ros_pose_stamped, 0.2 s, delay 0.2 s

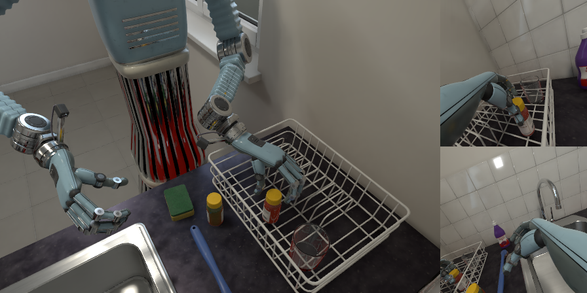R 433 -243 221, 25 83 -50, 96 -29 0, 70, tips 16 46 128, 25 133 127, 6 133 127, -11 133 122, -27 136 106. L 542 80 128, 31 -16 -94, -82 -55 -17, 61, tips 16 -51 128, 25 -128 127, 6 -129 127, -11 -129 122, -28 -133 106. Camera 842 -241 706, -62 36 -70, 52 85 -2
right_pose: {position: {x: 0.4326, y: -0.2431, z: 0.2209}, orientation: {x: -0.697, y: -0.516, z: -0.400, w: 0.296}}
right_gripper: {position: 0.0703}
right_thumb: {thumb_x: 0.0161, thumb_y: 0.0457, thumb_z: 0.1277}
right_index: {index_x: 0.0249, index_y: 0.1326, index_z: 0.1273}
right_middle: {middle_x: 0.0061, middle_y: 0.1325, middle_z: 0.1271}
right_ring: {ring_x: -0.0111, ring_y: 0.1333, ring_z: 0.1224}
right_little: {little_x: -0.0272, little_y: 0.1355, little_z: 0.1064}
left_pose: {position: {x: 0.5422, y: 0.0797, z: 0.1280}, orientation: {x: -0.862, y: 0.474, z: -0.179, w: 0.003}}
left_gripper: {position: 0.0612}
left_thumb: {thumb_x: 0.0165, thumb_y: -0.0506, thumb_z: 0.1278}
left_index: {index_x: 0.0247, index_y: -0.1278, index_z: 0.1275}
left_middle: {middle_x: 0.0063, middle_y: -0.1286, middle_z: 0.1271}
left_ring: {ring_x: -0.0111, ring_y: -0.1294, ring_z: 0.1223}
left_little: {little_x: -0.0276, little_y: -0.1331, little_z: 0.1062}

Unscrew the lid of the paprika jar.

right_pose: {position: {x: 0.4320, y: -0.2431, z: 0.2211}, orientation: {x: -0.697, y: -0.516, z: -0.400, w: 0.296}}
right_gripper: {position: 0.0704}
right_thumb: {thumb_x: 0.0166, thumb_y: 0.0452, thumb_z: 0.1277}
right_index: {index_x: 0.0247, index_y: 0.1329, index_z: 0.1273}
right_middle: {middle_x: 0.0061, middle_y: 0.1326, middle_z: 0.1270}
right_ring: {ring_x: -0.0110, ring_y: 0.1335, ring_z: 0.1219}
right_little: {little_x: -0.0273, little_y: 0.1359, little_z: 0.1066}
left_pose: {position: {x: 0.5436, y: 0.0775, z: 0.1228}, orientation: {x: -0.862, y: 0.474, z: -0.179, w: 0.002}}
left_gripper: {position: 0.0461}
left_thumb: {thumb_x: 0.0165, thumb_y: -0.0585, thumb_z: 0.1278}
left_index: {index_x: 0.0247, index_y: -0.1195, index_z: 0.1275}
left_middle: {middle_x: 0.0063, middle_y: -0.1203, middle_z: 0.1271}
left_ring: {ring_x: -0.0111, ring_y: -0.1211, ring_z: 0.1222}
left_little: {little_x: -0.0276, little_y: -0.1245, little_z: 0.1061}
